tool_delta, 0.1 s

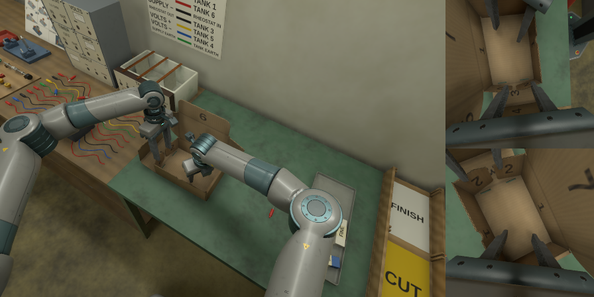R -12 793 457, -5 98 21, 89 -5 46, 66. L -162 746 529, 4 99 -11, -47 -7 -88, 61. Base. Camera 1687, 8 80 60, 100 -10 0

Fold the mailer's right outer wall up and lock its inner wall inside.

R497494526508504505500 L500500502500500500501 B500500500
